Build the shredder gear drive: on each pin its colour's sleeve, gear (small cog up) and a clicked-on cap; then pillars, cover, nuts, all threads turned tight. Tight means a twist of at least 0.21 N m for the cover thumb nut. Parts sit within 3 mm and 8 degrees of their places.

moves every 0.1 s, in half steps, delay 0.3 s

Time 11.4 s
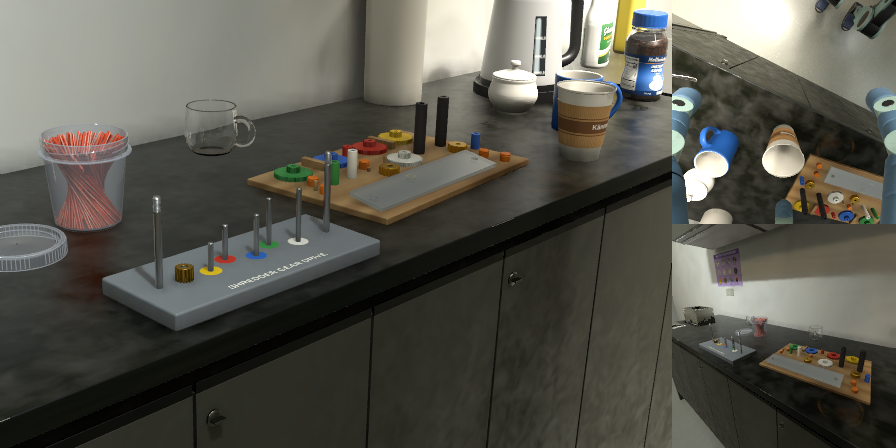C521 R634551629500600499426500433142t500418647i571541647m429541647e664451556

hold
B501501500
B504505500
B508510500
B511516500
B515520499
B518524499
B521528500
B523531500
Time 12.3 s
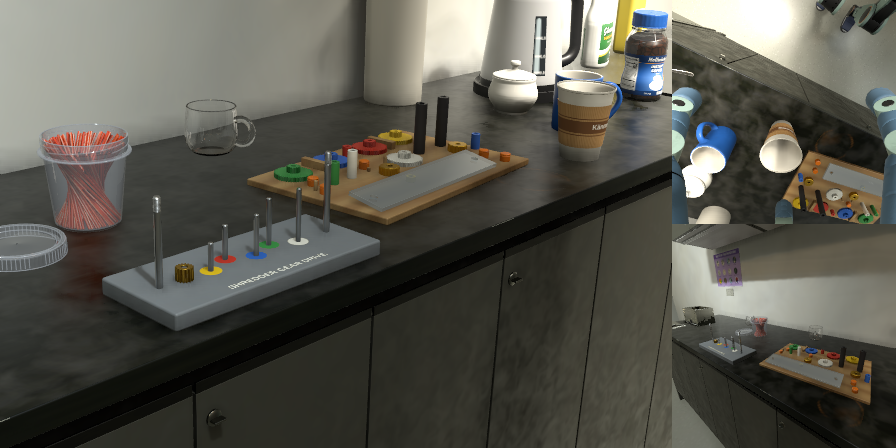C521 R629551629500600499426500433142t500418647i571541647m429541647e659451556

B524533499
B526535499
B527536499
B527537500
B527536500
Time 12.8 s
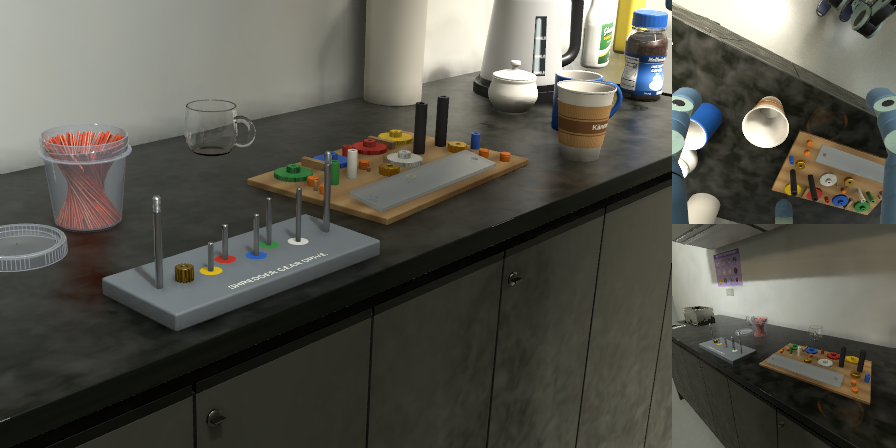C521 R610551627500600499426500433142t500418647i571541647m429541647e640451554

B526535499
B524532499
B522530500
B520527500
B518523499
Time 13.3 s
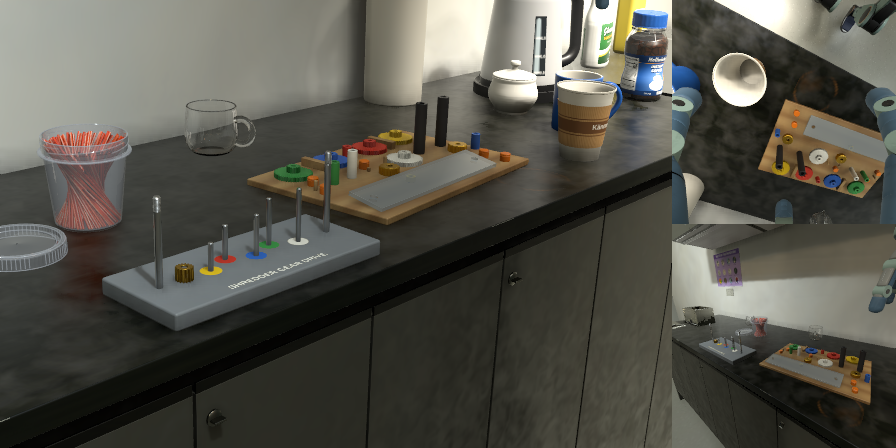C521 R585551625500600499426500433142t500418647i571541647m429541647e615451551

B515519499
B511515500
B507510500
B503505500
hold
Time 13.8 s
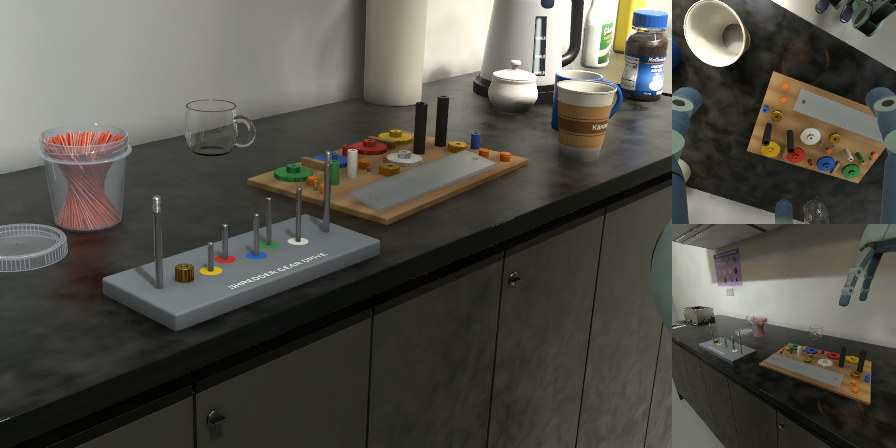C521 R567551623500600499426500433142t500418647i571541647m429541647e598451550

hold
hold
hold
hold
hold
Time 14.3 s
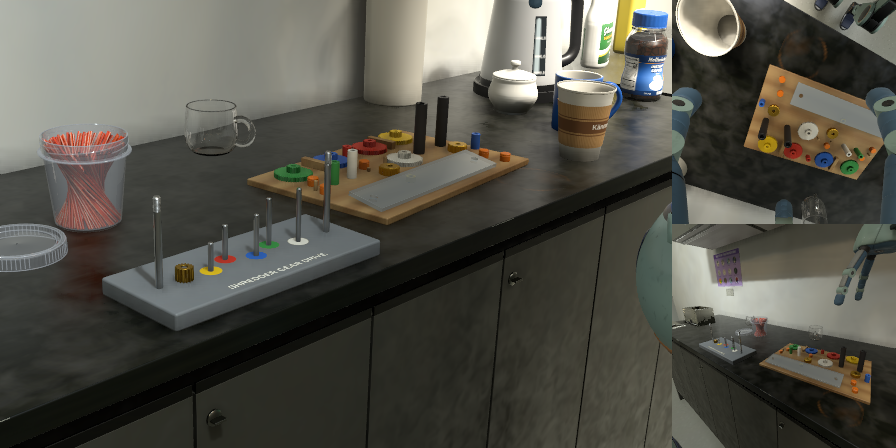C521 R564551623500600499426500433142t500418647i571541647m429541647e594451549

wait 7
Rt500501500i499500500m501500500
R495494496t500512500i490494500m510494500
R488488492
R471498485500502500500t500510499i491495499m509495499
R455516477500506500500t500507499i491495499m509495499
R441532469500510500500t500506500i490495500m510495500
R432542464500512500500t500505500i490494500m510494500
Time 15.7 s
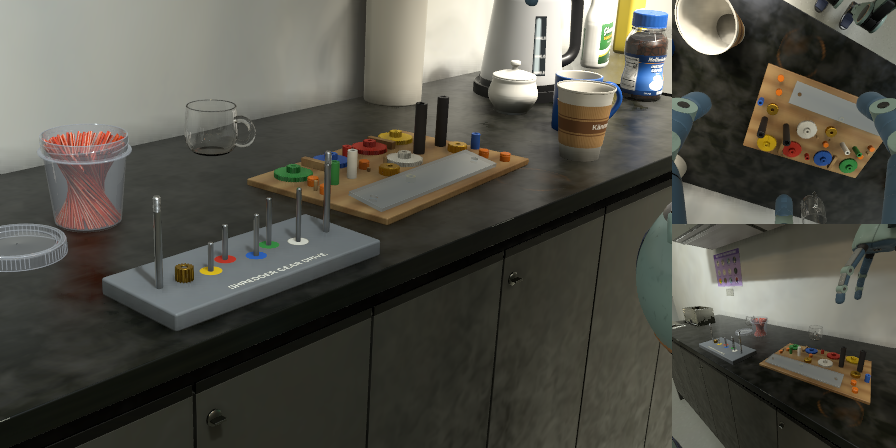C521 R563550622500600499426500433128t500428647i562536647m438536647e594451549

R427550460499514502500t500506500i489494500m511494500
R427552460499518502500t500507500i490494500m510494500
R427552460499520502500t500508500i490494500m510494500
R427554460499520502500t500509500i490494495m510494495
R427556460500520500500t500509500i490494492m510494492
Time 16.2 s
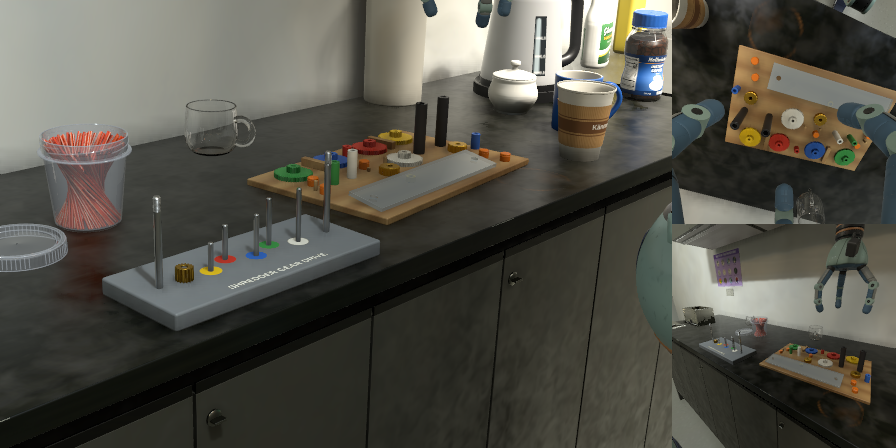C521 R547559613501600499420500441100t500438646i548528647m452528647e588453549

R429556460500520500500t500509500i488493487m512493487
R429556460501520503500t500511495i490494490m510494490
R430556463501518503500t500512492i491494494m509494494
R430560463499516502500t500512489i491495498m509495498
R434560464499516502500t500513491i491495500m509495500
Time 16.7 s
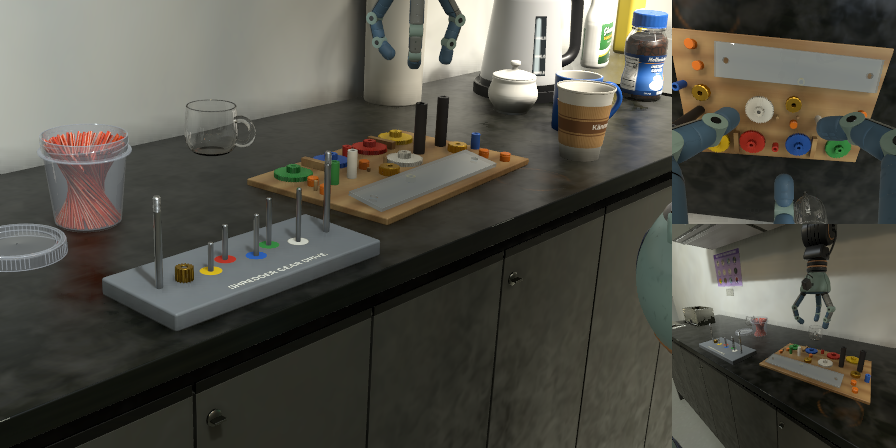C521 R527574602501600500410501457064t500451647i531518638m469518638e576459552

R439560466499514502500i496498500m504498500
R450556472499510502500t500507497i496498500m504498500
R462550480499506502500t500505499
R475542488499504502500t500505500
R485532493t500505500
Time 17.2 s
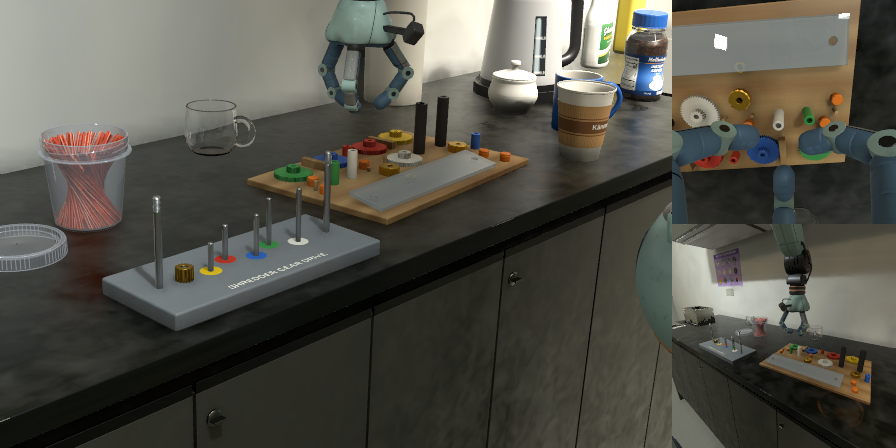C521 R509590592501600500404500472031t500471634i518511633m482511633e562469554

R493522496t500503499i498499499m502499499
R499512497502500501500t500505497i494496496m506496496
R500504500t500501499i498499499m502499499
Rt500504499i496497498m504497498
Rt500501502i503502502m497502502
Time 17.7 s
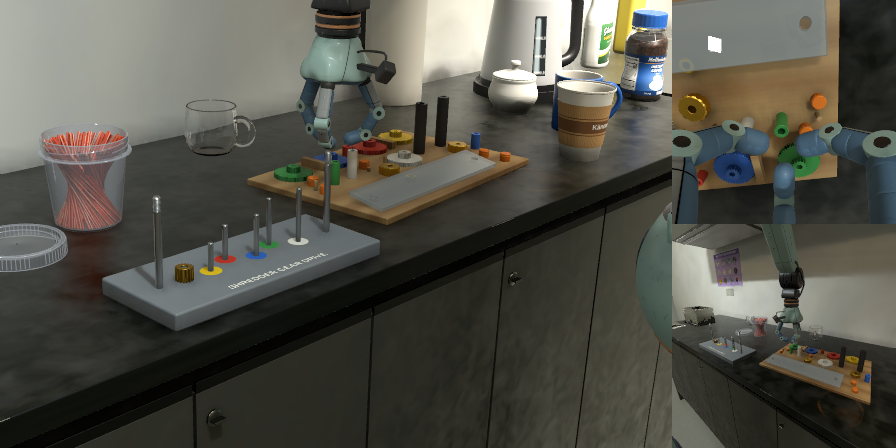C521 R502601588500600499403500475023t500479633i516509633m484509633e555476555

hold
R502506501
R504516501i502501501m498501501
R504524501
R504528501
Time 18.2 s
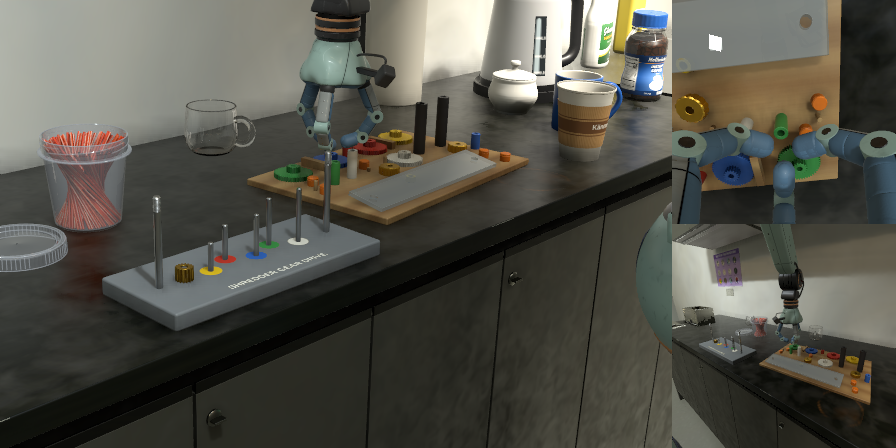C521 R502601588500600500403500475019t500482633i515508632m485508632e555476555

R504524499
R500518500
R500510500
R500508500
hold
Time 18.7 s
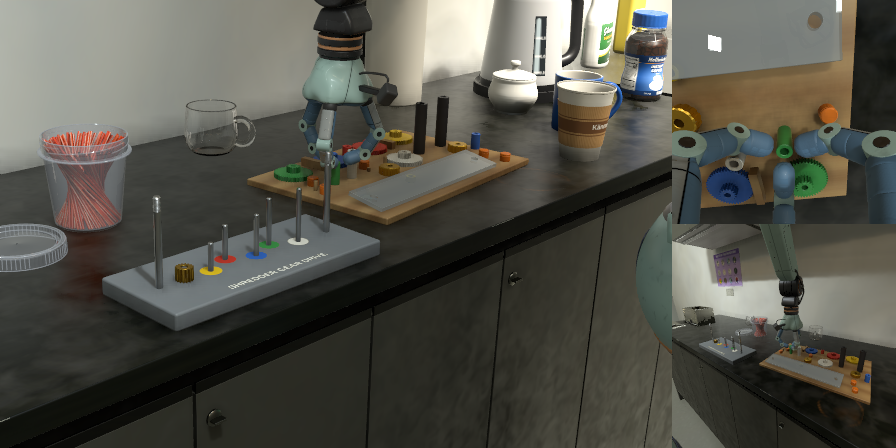C521 R503607588500600500403500475020t500482633i516509632m484509632e553479557

hold
hold
Rt500506500i496498500m504498500
hold
Rt500505500i496498500m504498500
Rt500505500i496497500m504497500
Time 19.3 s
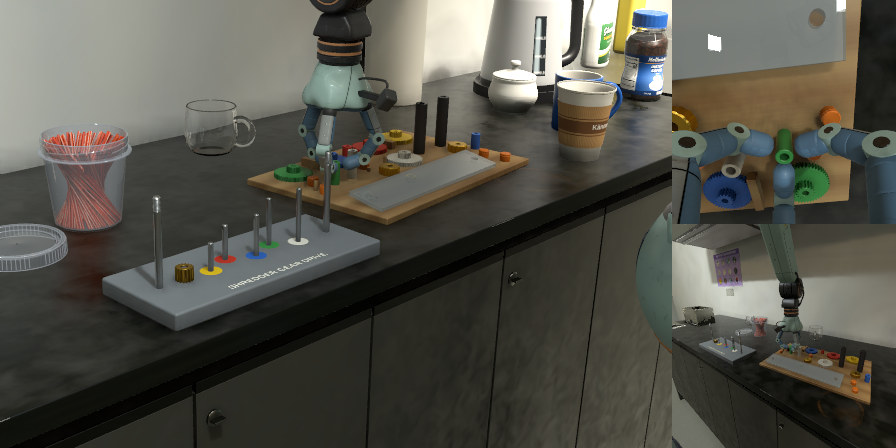C521 R503609588500600500403500475020t500482633i516509632m484509632e552481557

Rt500500499i499499499m501499499
Rt500502498i497498497m503498497
Rt500504496i494497495m506497495
Rt500505496i493496495m507496495
R500496500
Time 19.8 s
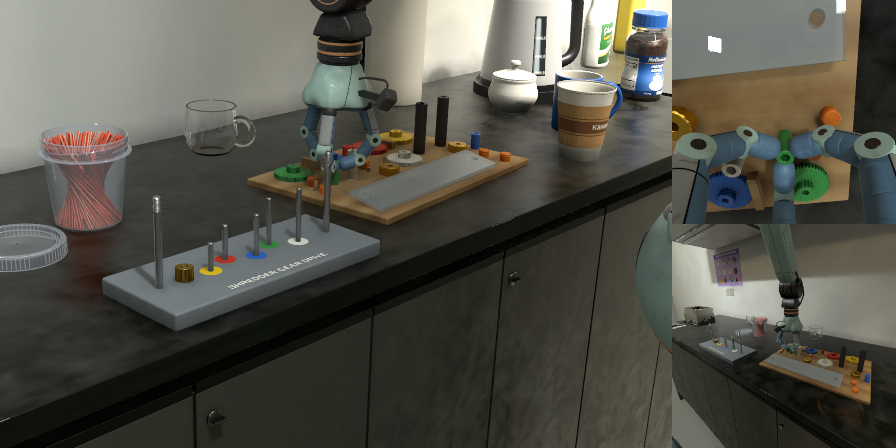C521 R503609588500600500403500475011t500487633i512507633m488507633e553481557

R500488500
R501476498t500504498
R499462496
R495450484500506500500
R489442461498514499500
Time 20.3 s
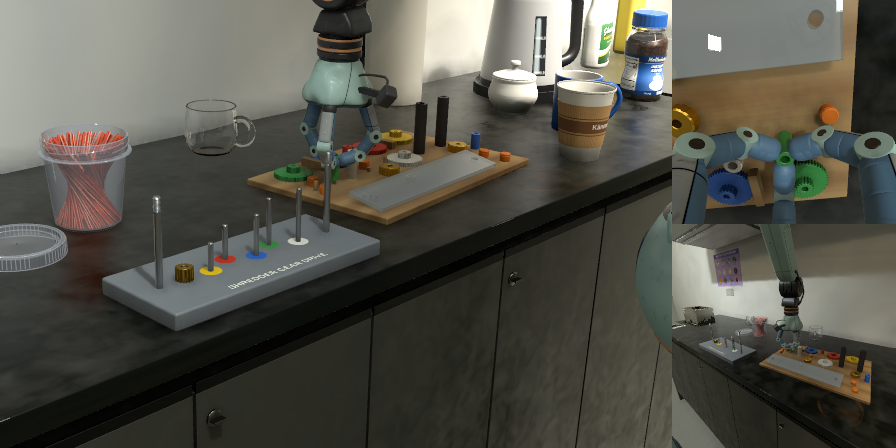C521 R503607588500600500403500475009t500488632i511506632m489506632e553480557

R483440440498520499500
R479446428500528500500
R475448421500532500500
R475454421498534499500
R476460423498534499500
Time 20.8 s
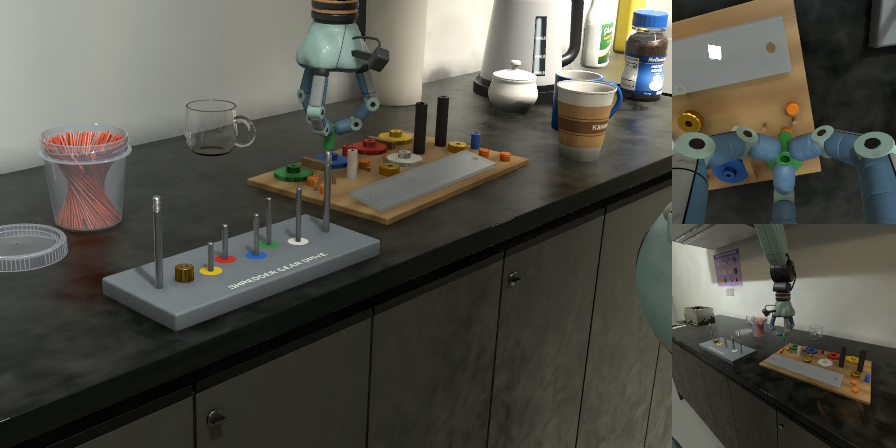C521 R500593579500600500401500487009t500488632i511506632m489506632e557471550

R478464424498534499500
R476464423500534500500
R477466421498536499500
R475466419497536501500
R474466416497534501500
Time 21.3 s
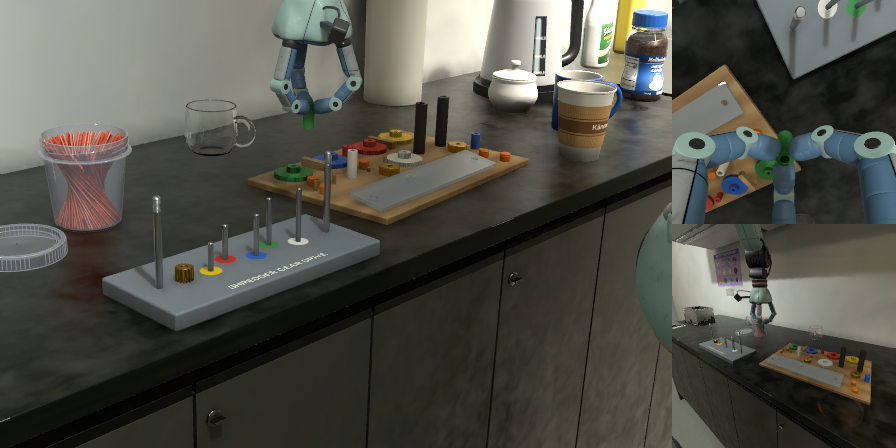C521 R494581557500600500402500520009t500488632i511506632m489506631e559464538

R475466419500530500500
R477470421500524500500
R480480431498518499500
R482488444498512499500
R487496460
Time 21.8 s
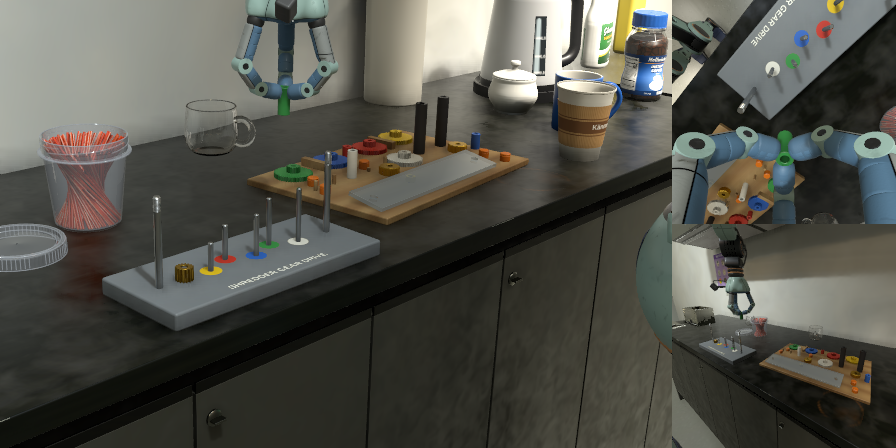C521 R487571534500600501413500549009t500488632i511506632m489506631e560461528

R493504477
R496506486497500501500
R497504495
R500502500
hold
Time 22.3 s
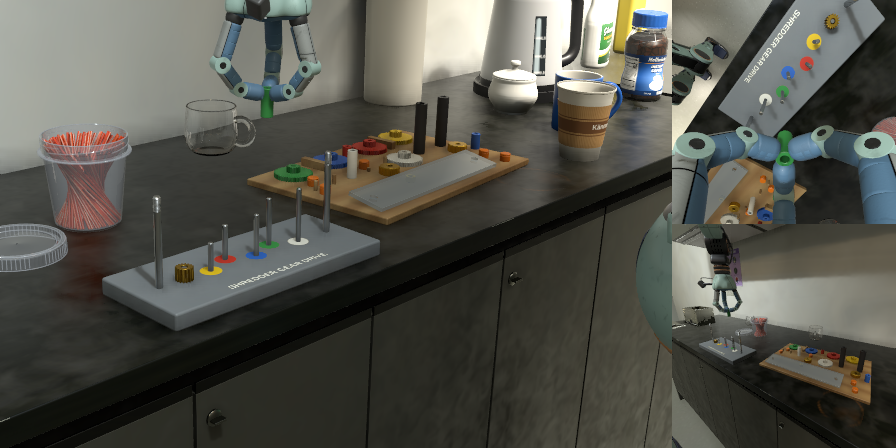C521 R484570522500600500417500555009t500488632i511506632m489506631e558461523

hold
R501518503
R503538503
R503556503
R504564501
R504558501
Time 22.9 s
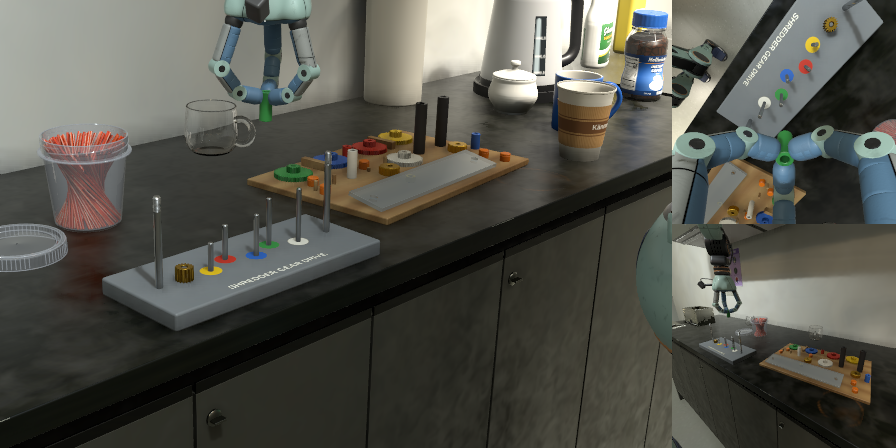C521 R484571522500600499417500555009t500488632i511506632m489506631e557462523

R502544501502500501500t500504497m505496497
R500530500
R500520500
R500510500
hold
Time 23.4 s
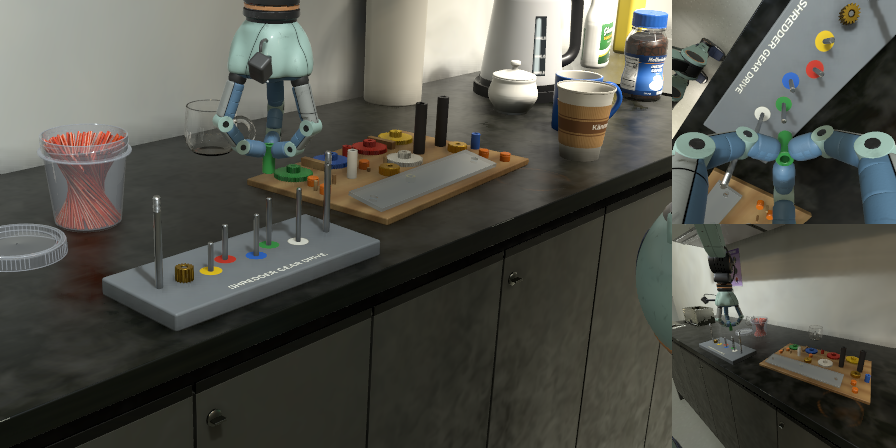C521 R484586523500600500417500555009t500488632i511506632m489506632e551467524

R500500500
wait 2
R500506500501500498500
R500510500
R500512500503500499500
R500514500
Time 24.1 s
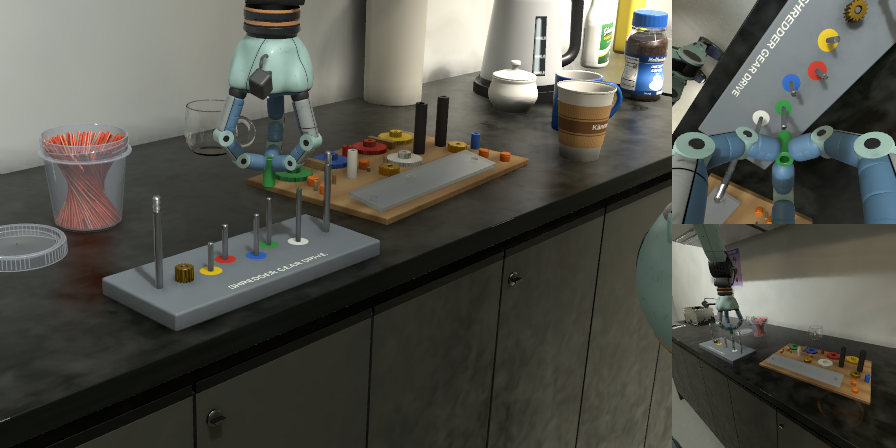C521 R484589523500600500417500555009t500488632i511506631m488506632e550468524

R501514498
R500512500
R500512500
R500514500
R500518500
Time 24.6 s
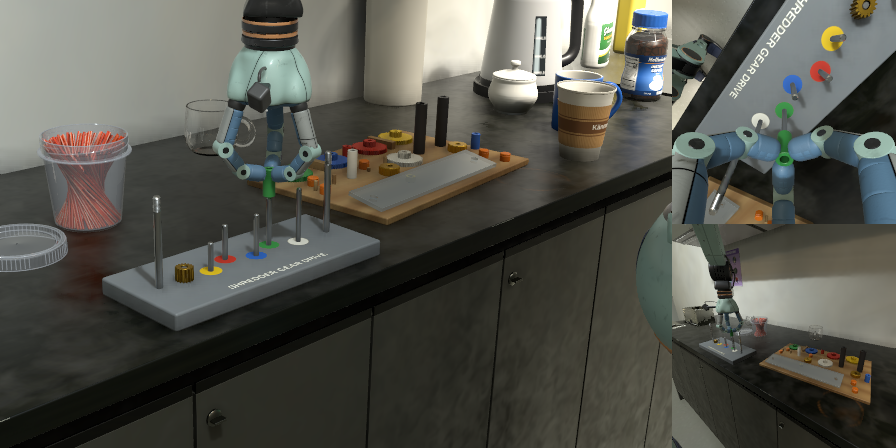C521 R485592523501600501417500555009t500488632i511506631m488506632e548470523

R500522500
R500530500i495497497m506497496
R500534500
R500532500
R500530500
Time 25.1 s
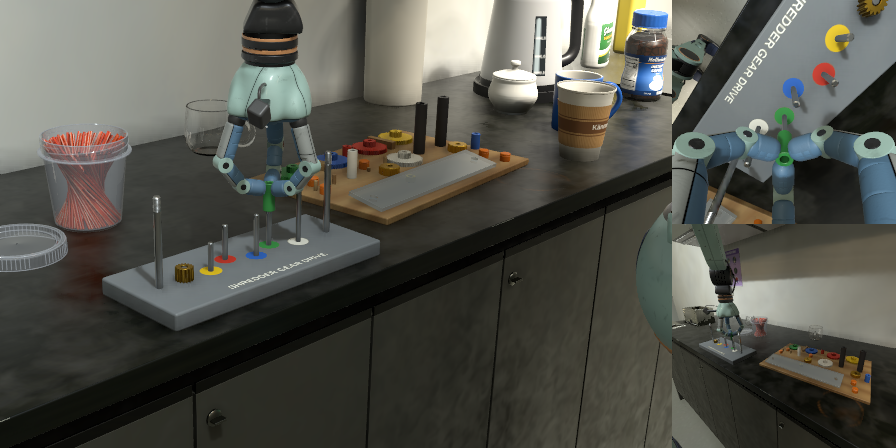C521 R485597523501600501417500555009t500488632i511506631m488506632e546472524

R500524500
R500518500
R500510500
R500506500
hold
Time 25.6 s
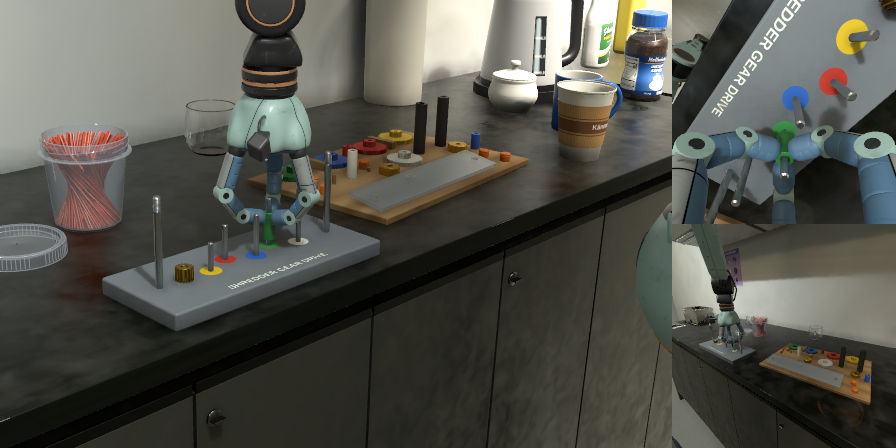C521 R485605523501600501417500555009t500488632i511506632m489506632e542477524

hold
Rt500503498i496498497m504498497
Rt500501499i498499499m502499499
Rt500499500i501500500m499500500
Rt500497500i503502500m497501500
Rt500496500i504502500m496502500
Rm497502500
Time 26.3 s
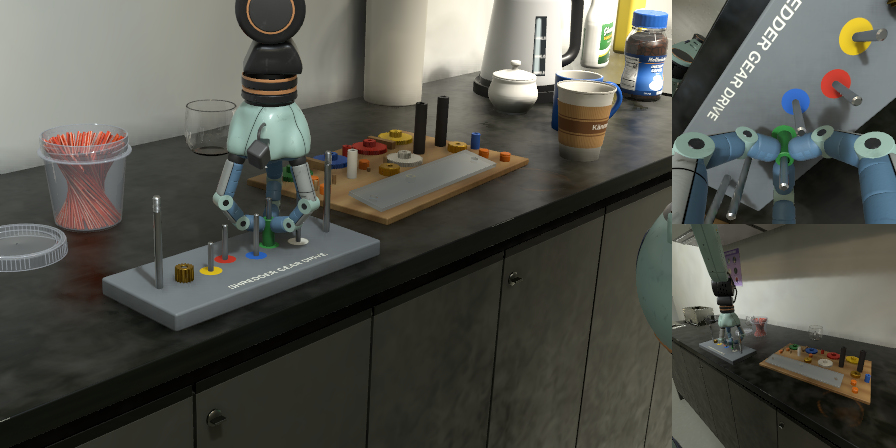C521 R485607523501600501417500555010t500488632i511506632m489506632e541478524

Rt500497500
hold
Ri500501501m500501501
Rt500499501i500501501
R500498500m500500501
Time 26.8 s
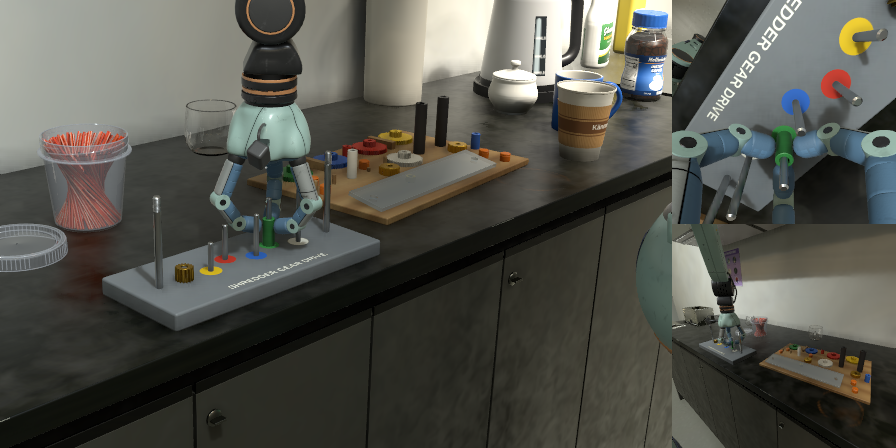C521 R485607523501600502417500555019t500483632i516508632m484509632e541478524

R500488500
R500474500
R500454500
R503440505
R509430524
R516430547
R523446572
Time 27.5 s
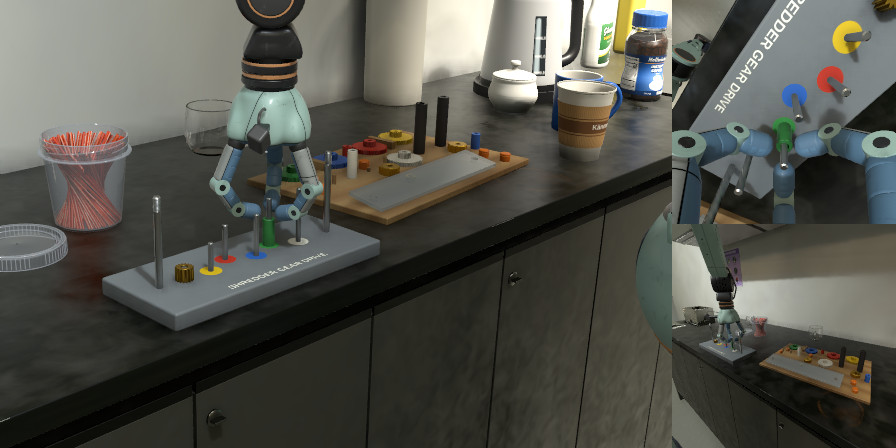C521 R484601523501600502417500555021t500481633i516509633m484509633e544474524

R530466591
R534484599498498499500
R535492601
R534498603
R534502603502498501500
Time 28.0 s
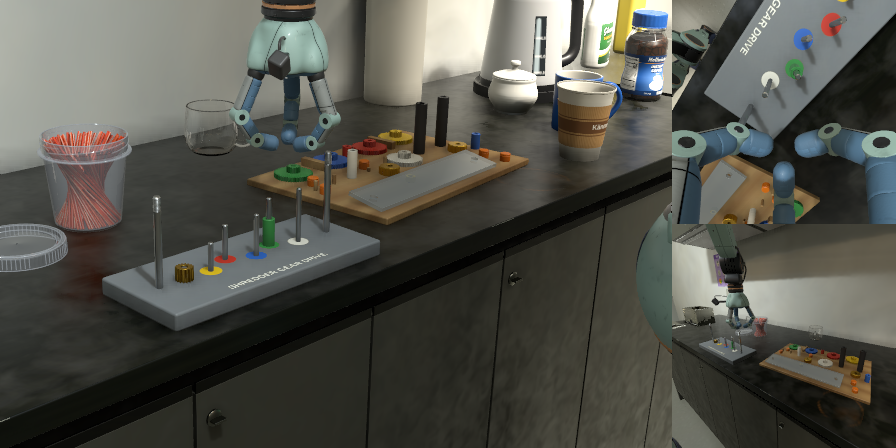C521 R489586538501600501417500555021t500481633i516509633m484509633e555465530

R533506601
R534510599
R533514601500498500500
R532518598
R530526589
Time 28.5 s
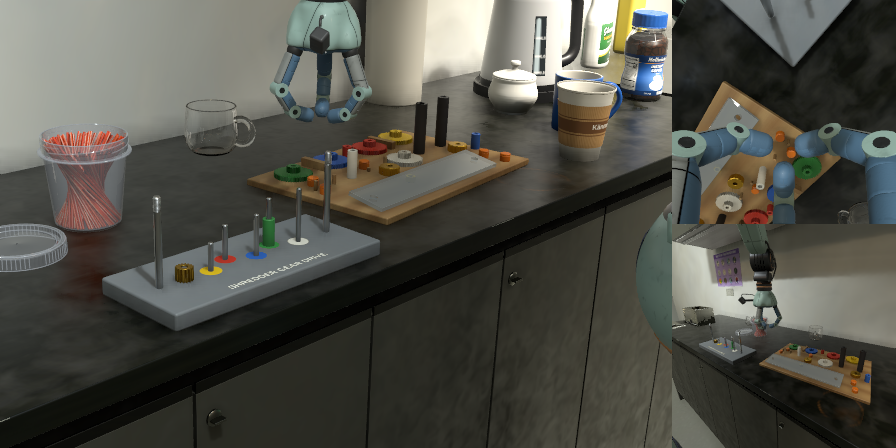C521 R499585566500600500416500554021t500481633i516509633m484509633e560465542

R524532575
R518538556
R511540537
R506532521
R502522507
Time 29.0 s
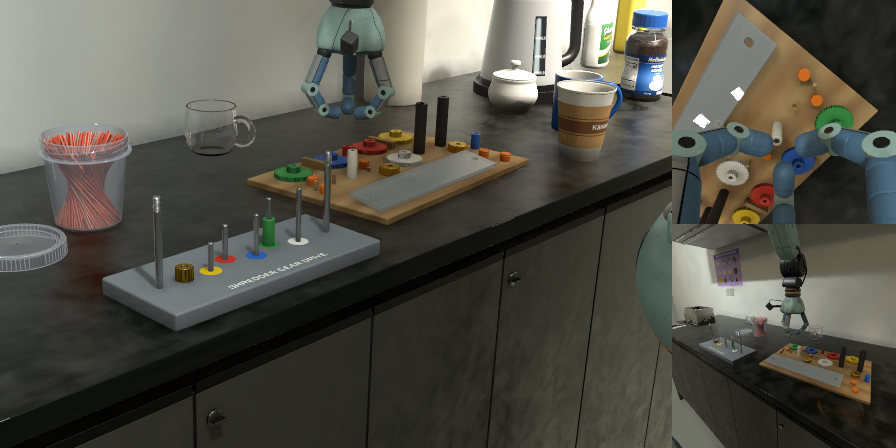C521 R507591591500600499415500553021t500481633i516509633m484509633e561470554

R502512501
hold
R500500500
hold
R500502500
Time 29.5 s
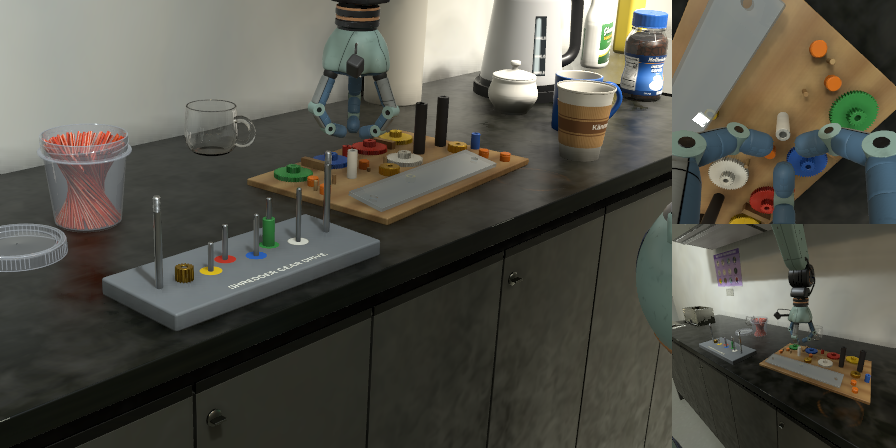C521 R509599596500600500415500553021t500481633i516509633m484509633e559475558

R500508500
R500516500
R500524500
R501530498
R500524500
R500516500
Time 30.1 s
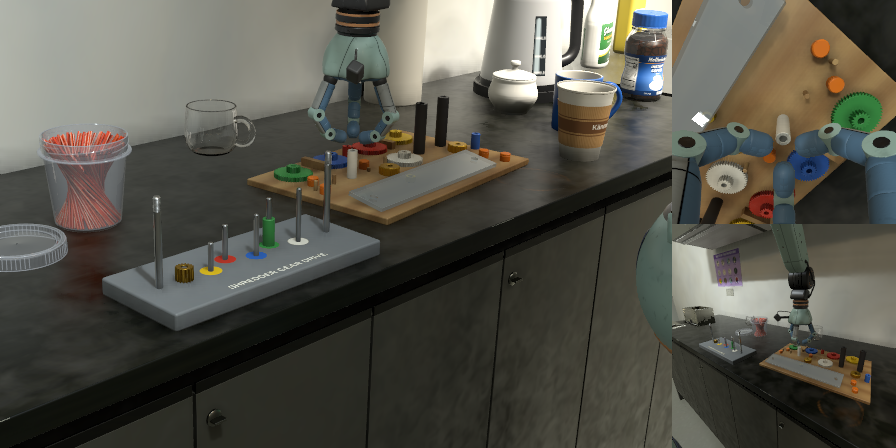C521 R509601596500600500415500553021t500481633i516509633m484509633e558476559

R502512501
R500508500
R500504500
hold
hold
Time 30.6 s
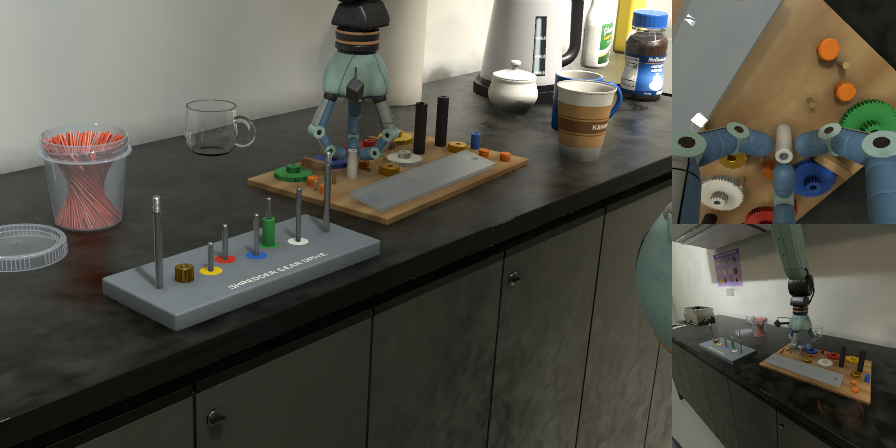C521 R509607596500600500415500553021t500481633i516509633m484509633e556479561

Rt500505500i496497500m505497500
hold
Rt500505500i496497500m505497500
Rt500505500i495497500m505497500
Rt500500499i498499498m502499498
Rt500502497i496498496m504498496
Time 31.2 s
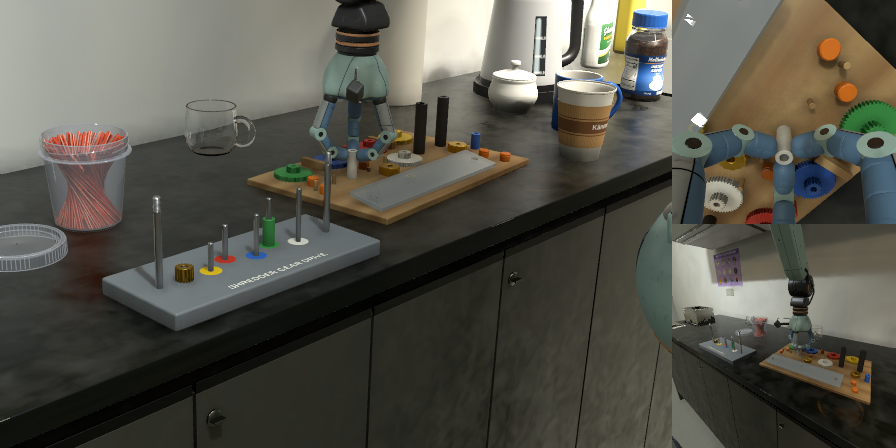C521 R509607596500600500415500553012t500486633i513507633m488507633e556479561

Rt500504496i493496494m507496494
hold
hold
R500492500
R500482500
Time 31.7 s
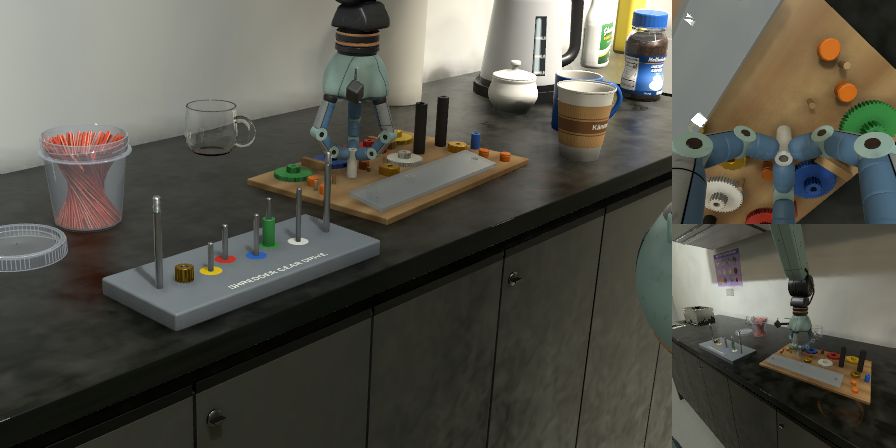C521 R509607596500600500415500553009t500487632i511506632m490506632e556479561

R501468498500498500500
R498456493
R495446477500494500500
R489442457500488500500
R485446434500482500500
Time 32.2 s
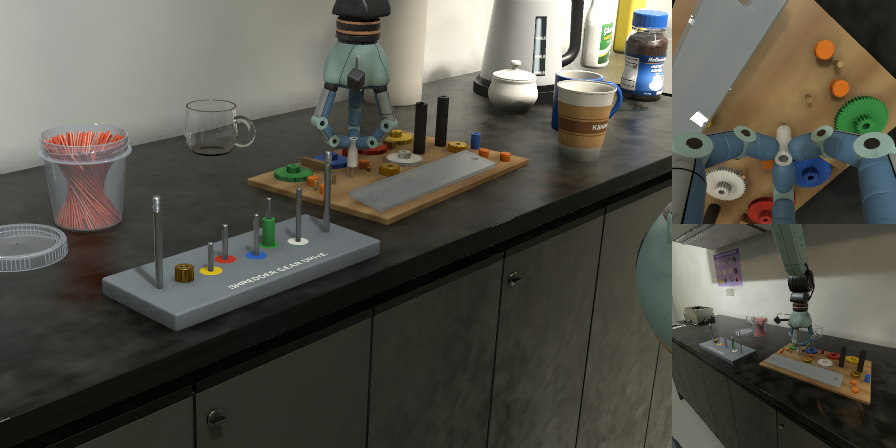C521 R509602596500600500415500552009t500487632i511506632m490506632e558477559

R482454419500476500500
R479464409499472497500
R478472411499472497500
R477476409500472500500
R479480407500470500500
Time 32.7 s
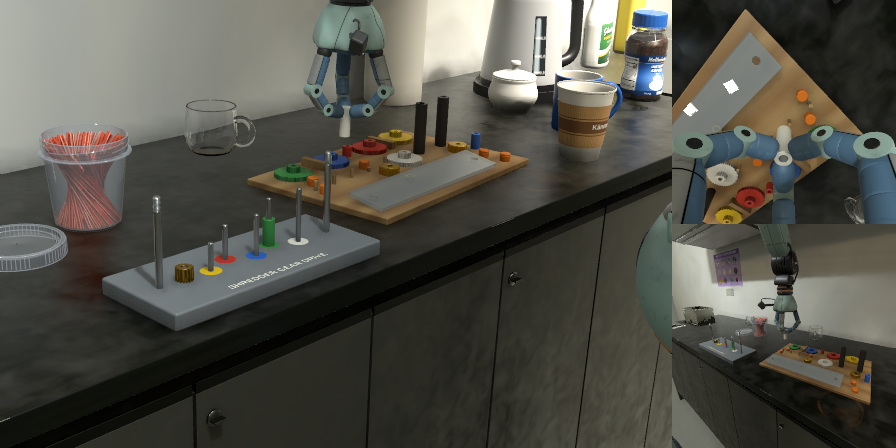C521 R505588580500600501407499538009t500487632i511506632m490506632e562467549

R477482407498470499500
R477484407498472499500
R477488407497472501500
R477492407497474501500
R479498414498480499500
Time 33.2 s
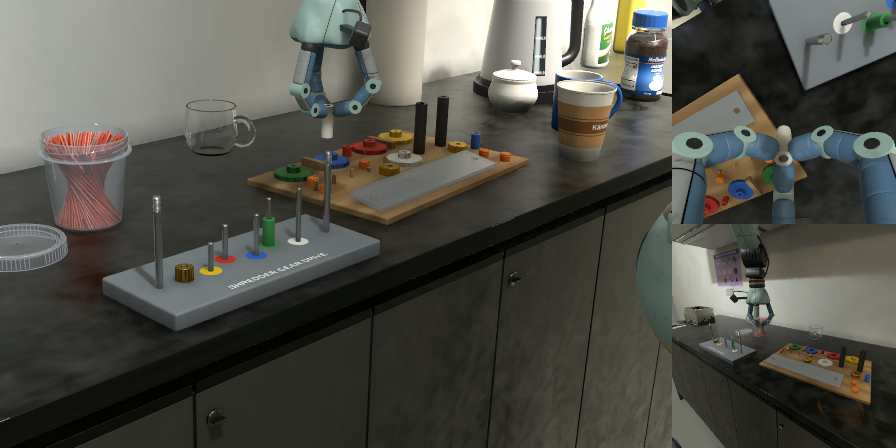C521 R499582554500600501401500511009t500487632i511506632m490506632e562461537

R483504423500484500500
R486512439500488500500
R489518457
R491520474498498499500
R497518489
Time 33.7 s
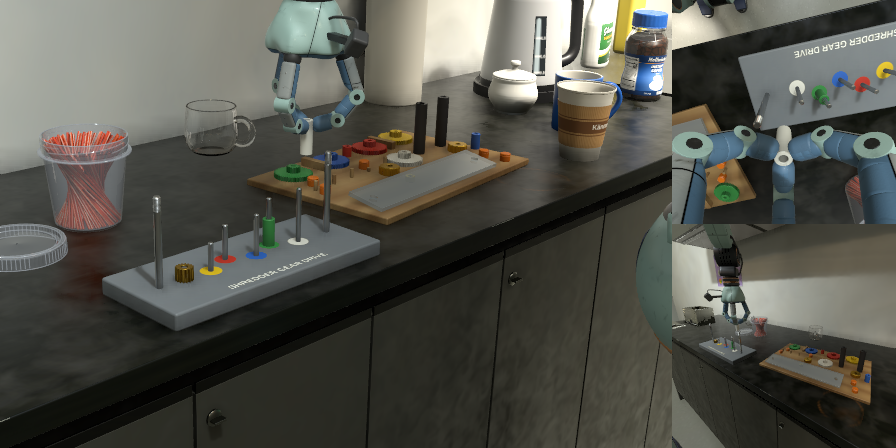C521 R494581531500600501400500491009t500487632i511506632m490506632e560460528

R499510496
R500502500499500502500i495496497
hold
hold
R500506500501500498500
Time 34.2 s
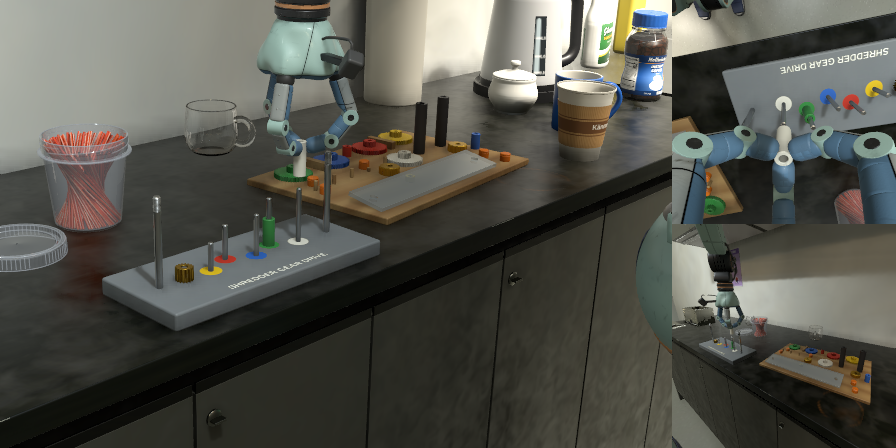C521 R492585526500600500401500489009t500487632i511506632m490506632e556463525

R499512502
R499514502
R500514500
R500514500
R500512500
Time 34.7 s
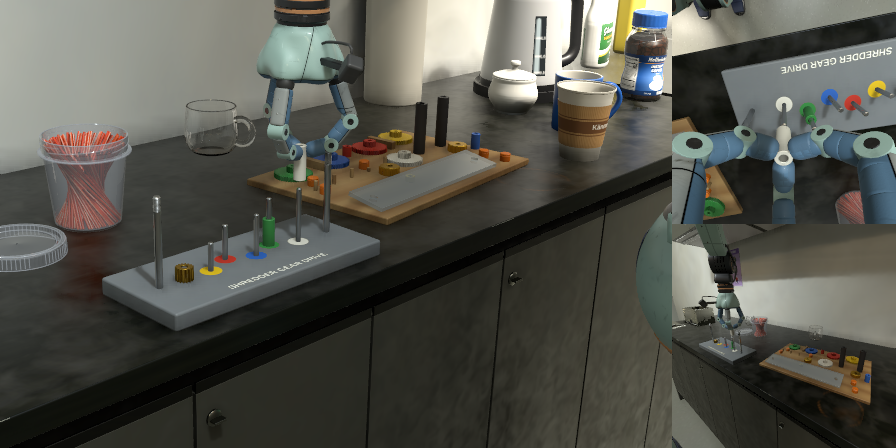C521 R492587526501600500401501489009t500487632i511506632m490505632e556463525

R500512500
R500514500
R500520500
R500526500
R500534500
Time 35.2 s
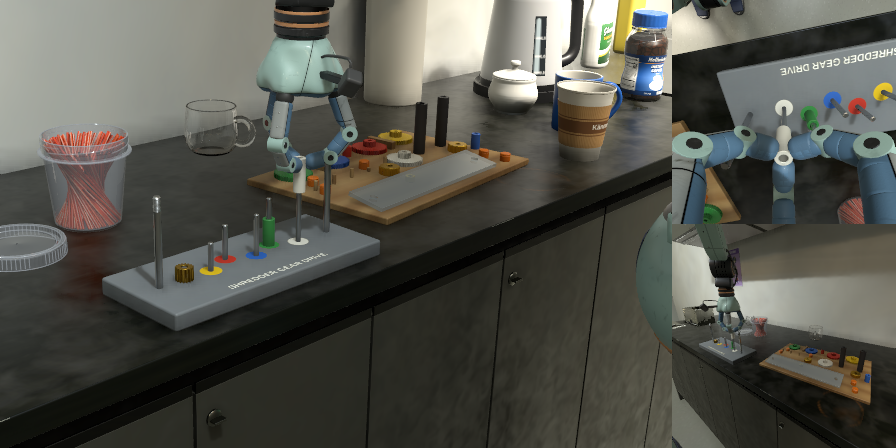C521 R492590526501600500401501489009t500487632i511506632m490506632e554465526

R500538500
R500538500
R500534500
R500528500
R500520500
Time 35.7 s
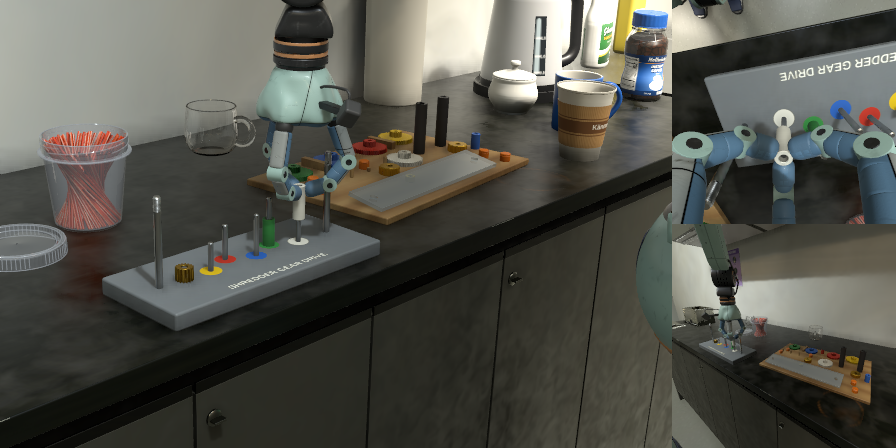C521 R492599526501600500401501489009t500487632i511506632m490506632e549469526

R500514500
R500508500
hold
hold
Rt500502499i497498498m503498498
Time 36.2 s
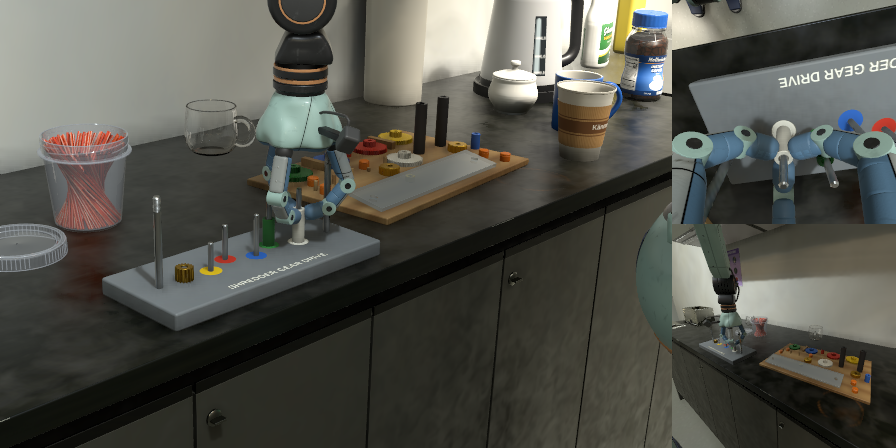C521 R492605526501600500401501489009t500487632i511506632m490505632e546473526

Rt500500499i499500500m501500500
Rt500498500i502501500m498501500
Rt500496500i504502500m496502500
Rt500496500
Rm497502500
Rt500499500i501501500m498502500
Ri501501500
Rm499501500
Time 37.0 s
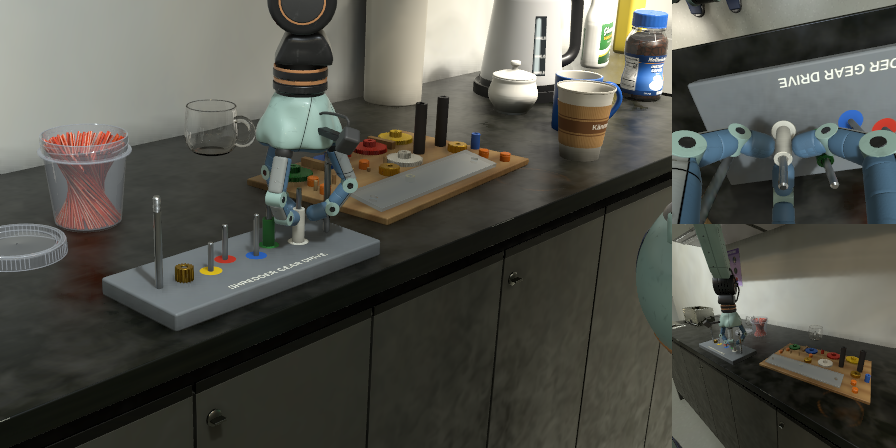C521 R492605526501600500401501489017t500482632i515508632m486507632e546473526

hold
R500494500
R500482500i500501500
R500466500
R502450501
R505432506
R508418513
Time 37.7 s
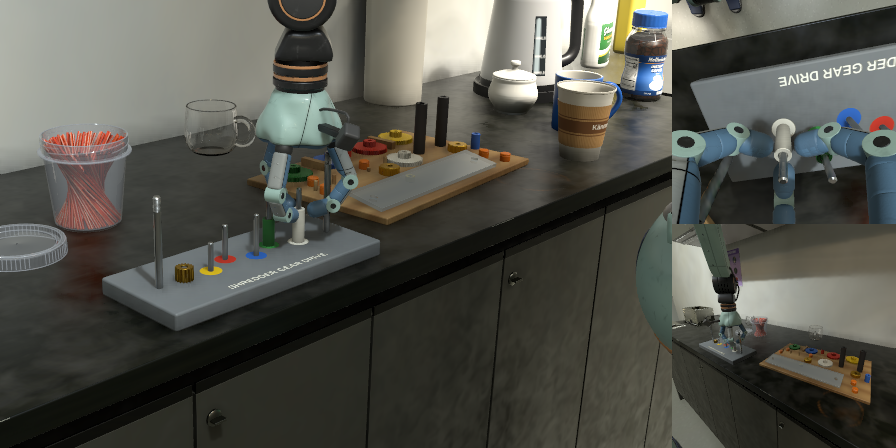C521 R492603526501600500401501489020t500482632i516509632m484509632e547472526

R517416531501498498500
R530428551
R541444570500498500500
R546462580500496500500
R551474585
